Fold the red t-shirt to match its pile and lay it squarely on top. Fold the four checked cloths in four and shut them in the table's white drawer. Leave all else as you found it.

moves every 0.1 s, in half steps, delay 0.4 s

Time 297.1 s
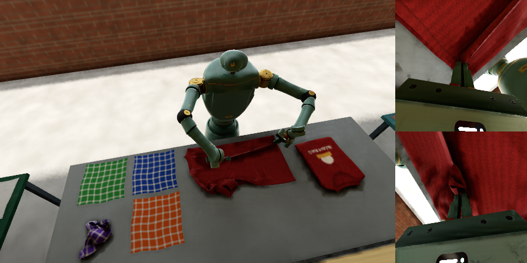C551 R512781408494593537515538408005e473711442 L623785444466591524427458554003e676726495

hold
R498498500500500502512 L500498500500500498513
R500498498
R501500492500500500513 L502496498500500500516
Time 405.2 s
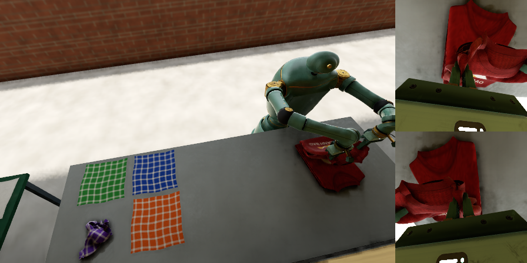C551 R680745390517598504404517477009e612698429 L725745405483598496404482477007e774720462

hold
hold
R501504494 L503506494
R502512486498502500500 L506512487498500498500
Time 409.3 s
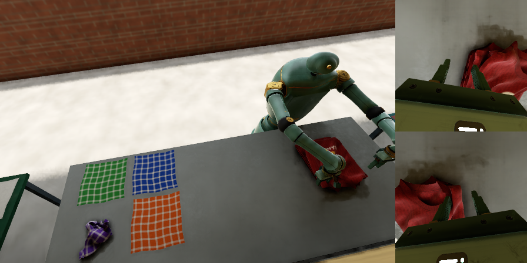C551 R668765365519598496405518476049e616711426 L749765387485598488404483478051e772732462

R493468545504500500500 L494468519
R495468546504500498500 L494468519504500502500
R495470546 L494470521
R493470543 L492470521
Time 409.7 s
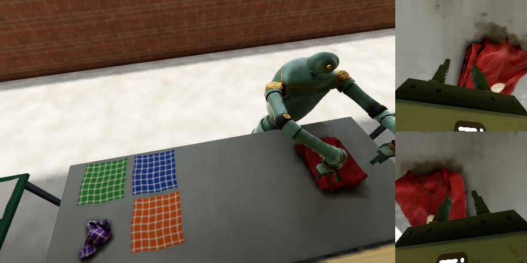C551 R666759371519598498404518477049e609706427 L748759390484598490404482478051e774729462

R493470545504500500500 L492470521502500500500
R493470545 L494470519504500502500
R493472545 L492470519
R491470545504500498500 L492470519
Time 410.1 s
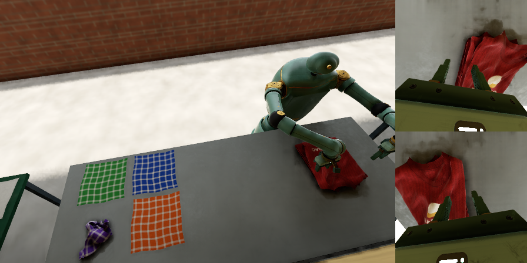C551 R665752381519598499405519477049e601703429 L747752394483598491404481478051e776726463

R493470547 L492470521502500500500
R493470545 L494470521
R493470545502500500500 L494472521502500502500
R493472545 L492470519502500502500
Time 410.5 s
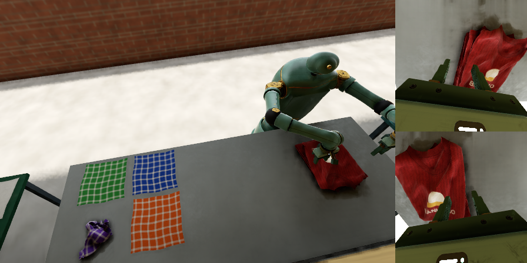C551 R663746390519598501405519477049e595699432 L745746398482598493404481477051e779722465

R493472545504500500500 L492470519
R493472543 L492470519502500500500
R496476536 L494476517
R497482526 L494482513502500502500
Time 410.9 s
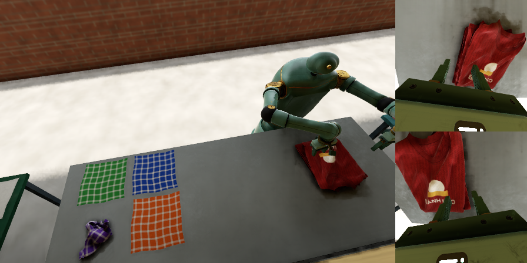C551 R662740399520598502405520477049e590697434 L744740402481598494405480477051e781717466

R498490514
L500496502
hold
R500500502
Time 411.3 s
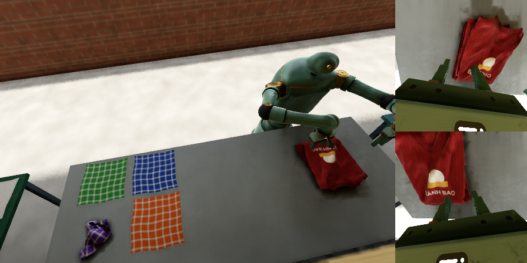C551 R661736407519598503405520478049e587694436 L742735405481598495405480477051e782713467

L498500500
L493506493500500498500
L483514486498500496495
L475524475497500494500e470520478
L467530468495500493496e461526473
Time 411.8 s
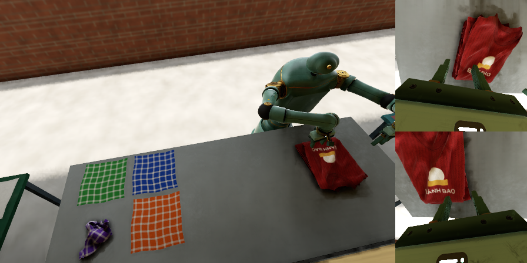C551 R661735407519598504405520478049e587694436 L742735405480598495405480477051e782713467

L466534464495500491500e455524473
L464534462495500491496
L464534464495500491500
L464534464493498491496
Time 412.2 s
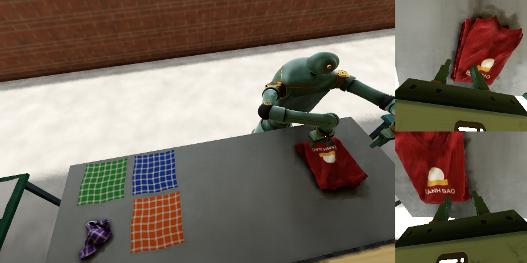C551 R661736407519598504405520478049e587694436 L739739401483598494404482477043e776716463

L466536464493498489500
L468536462493500489495
L470538464493500487500
L472540465491500487495
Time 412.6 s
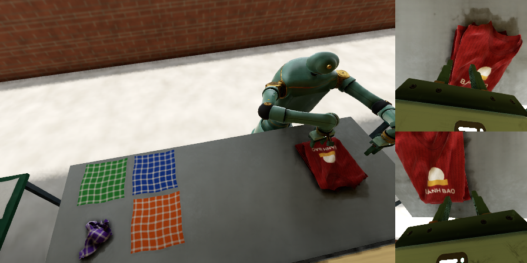C551 R661736407519598504405520478049e587694436 L731746394489599491403487477035e766720458

L476546467491500487500
L483550472493500489500
L488556479495500491500
L492556481
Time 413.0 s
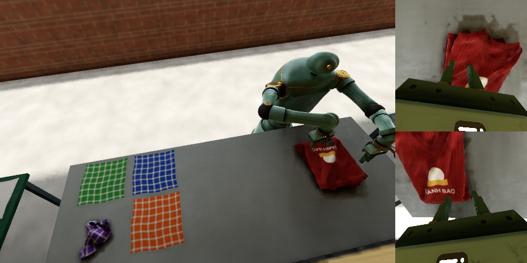C551 R661736407519598504405520478049e587694436 L725755386498599488403495477025e756723455

L495546487
L499534494
L500518498
hold
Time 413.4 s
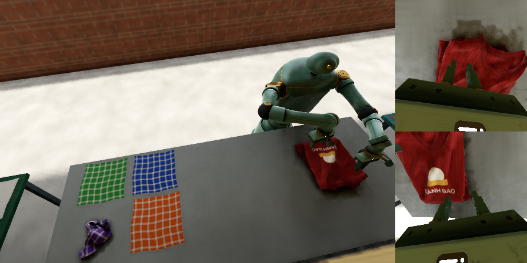C551 R661736407519598504405520478049e587694436 L721766380504599484403501477025e748727453

hold
hold
hold
hold
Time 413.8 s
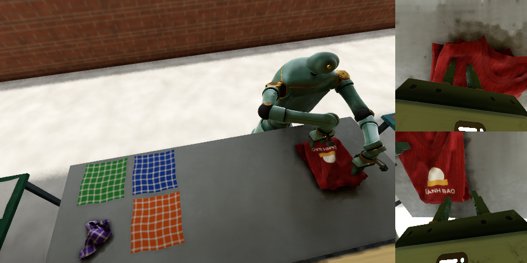C551 R661735407519598504405520478049e587694436 L721772379505599484403501477025e747729454

L500500500
hold
L500500500
L500500502
L500500502
hold
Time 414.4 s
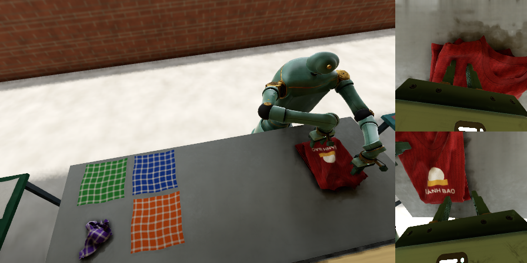C551 R661736407519598504405520478049e587694436 L721772379505599484403501477025e747729454

hold
L504500502
L511500507
L517500510
L519500512
L517500512
L517502512
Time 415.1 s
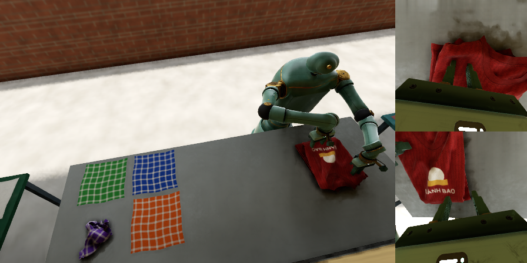C551 R661736407519598504405520478049e587694436 L721773379505599483403501477025e748730454

L519502510
L519502510
L517500512
L517500512
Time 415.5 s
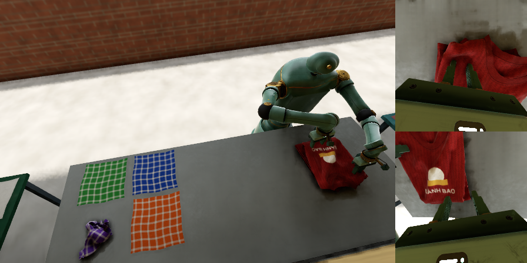C551 R661735407519598504405520478049e587694436 L725773381505598483403501477025e754732455

L513500510
L507500505
hold
hold
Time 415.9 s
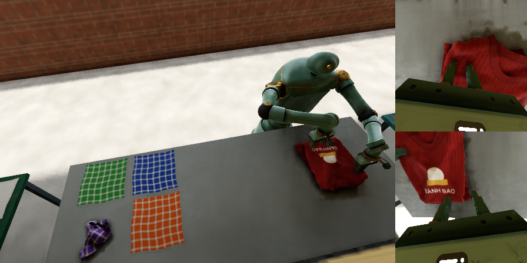C551 R661735407519598504405520478049e587694436 L729773383505598483403501477025e758733457

hold
hold
hold
L500502502
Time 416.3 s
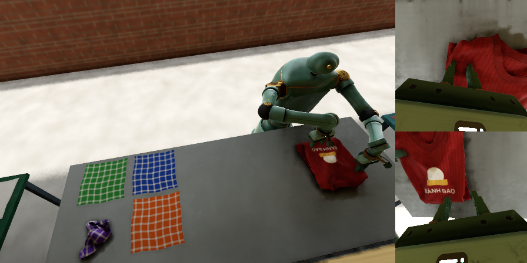C551 R661735407519598504405520478049e587694436 L730773384505599483403501477025e759734457

L500506502
L500510500
L500510500
L500508502
L500504502
hold
L500500500
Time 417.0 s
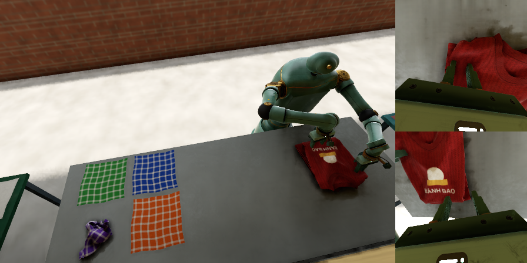C551 R661735407519598504405520478049e587694436 L730775384505599484403501477025e759735457

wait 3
L502500502
L504500504
L507500509
L511500509
L511502509
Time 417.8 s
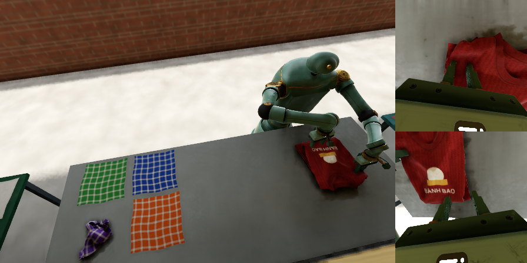C551 R661735407519598504405520478049e587694436 L730776384505599483403501477025e759735457

L509502511
L509500511
L511500511
L509500509
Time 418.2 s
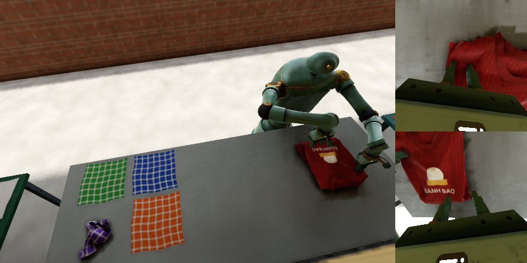C551 R661735407519598504405520478049e587694436 L732776385505598483403501477025e761736458

hold
L502500502
hold
hold
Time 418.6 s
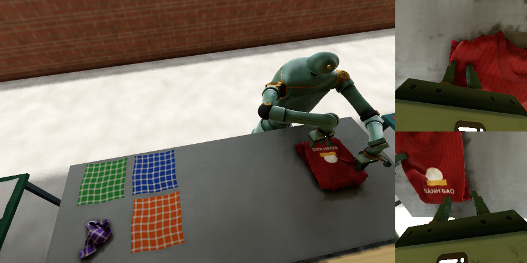C551 R661735407519598504405520478049e587694436 L734776387505598483403501477025e764737460

R507506509
R516514518500500502496
R525522529500498504500
R532528536499500506494
R536534540499500506500
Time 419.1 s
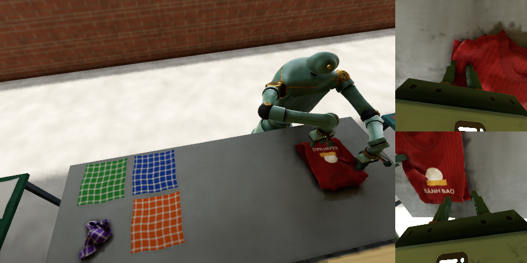C551 R661736408519598504405520478049e587694436 L734776387505599483403501477025e764737460

R536534540499500506497
R536534540499500508500
R536534540497500508496
R534536540497500508500
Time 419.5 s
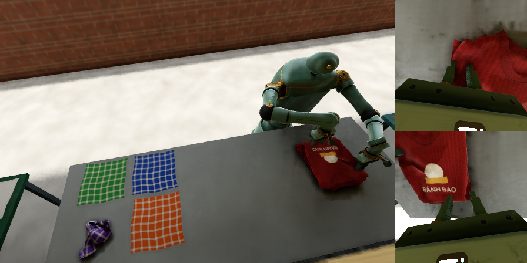C551 R666741413516599503404516478041e591696434 L734776387505599483403501477025e764737460

R532536538499498508495
R530538538499498510500
R528542535499500510496
R522548533497500510500
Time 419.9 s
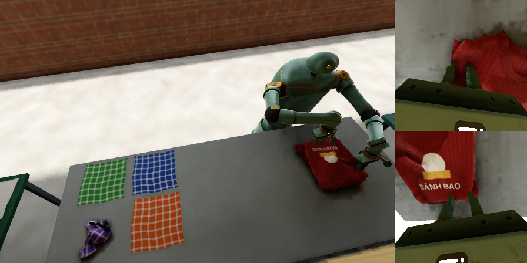C551 R674748421510599502403511477034e598698431 L734776387505599483403501477025e764737460

R513554526497500508500
R508558521
R504558517
R503548512
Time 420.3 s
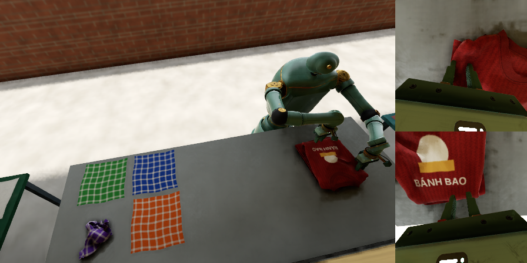C551 R680757428503600501403503477025e608700429 L734776387505599483403501477025e764737460

R501534506
R500518504
hold
hold
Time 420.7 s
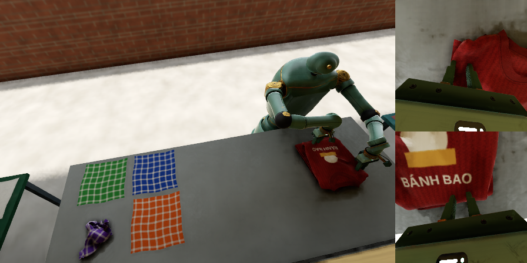C551 R682769432500600500403500477025e611707427 L734776387505599483403501477025e764737460

R500498500
hold
hold
R500500500
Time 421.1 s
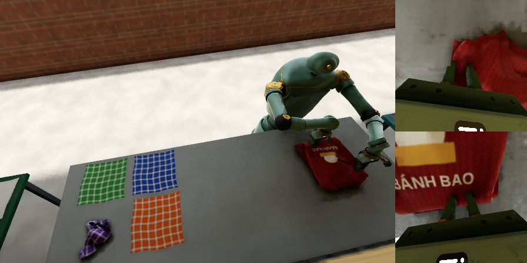C551 R682773432500600500403500477025e611708427 L734776387505599483403501477025e764737460

R500504502
R500506502
R500504502
R500502500
R500502500
R500502502
R500502502
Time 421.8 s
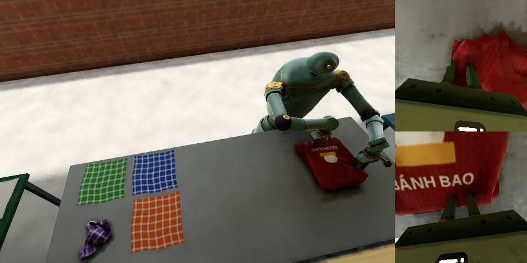C551 R682774432500600500403500477025e611709427 L734776387505599483403501477025e764737460

hold
hold
hold
R498500500
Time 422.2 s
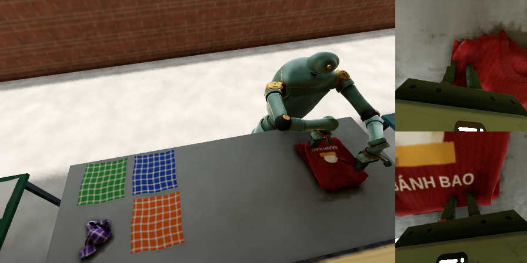C551 R682774433500600500403500477025e611709427 L734776387505599483403501477025e764737460

R492502499
R488502499
R486502500
R486500498
R486500498
R488502499
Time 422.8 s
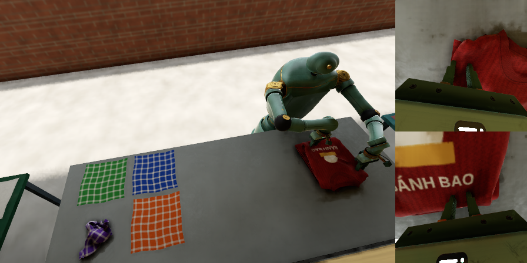C551 R681775432500600500403500477025e610709427 L734776387504599483403501477025e764737460

R488502501
R486502498
R486500498
R488500499
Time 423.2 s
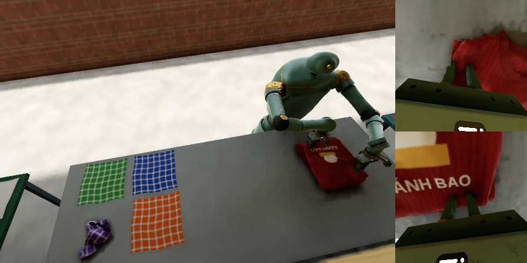C551 R678775432500600500403501477025e607710427 L734776387504599483403501477025e764737460

hold
hold
hold
R500484502 L500482502
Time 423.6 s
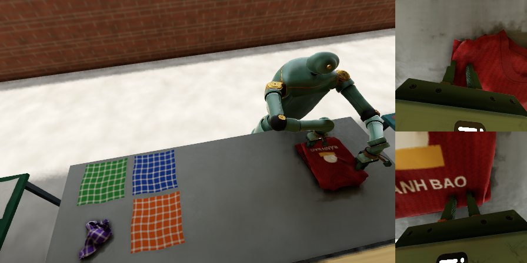C551 R676776431501600500403501477025e604710428 L734776387504599483403501477025e764737460

R500466502 L500464502
R500442500500500502500 L500442500
R498430498500500500505 L500428504500500502505
R493426489502500496500 L502424518505500509500
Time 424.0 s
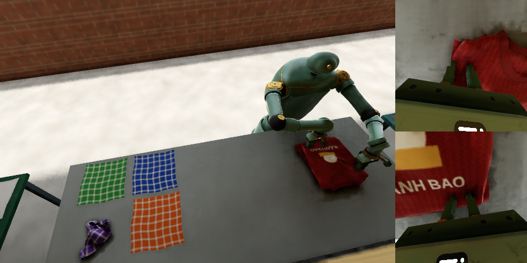C551 R675775431500600500403500477025e604709428 L734776387505599483403501477025e765736460

R484430478503500490506 L504428535509500513503
R478436465503500488500 L506436549508500515500
R473444459503500490500 L507442557509500513500
R471448456503500492500 L509446561509500511500
